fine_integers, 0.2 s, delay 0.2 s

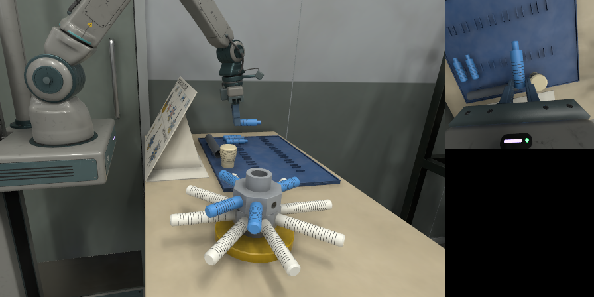R 571 84 150, 14 -2 -99, -16 -99 0, 23. Base. Camera 272 -851 391, 25 91 -33, 97 -25 4
57132,8442,14986,31153,-2569,2166,2259,0,0,0

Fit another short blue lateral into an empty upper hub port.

52474,-1377,18695,30983,-3904,2031,49,6,0,-3
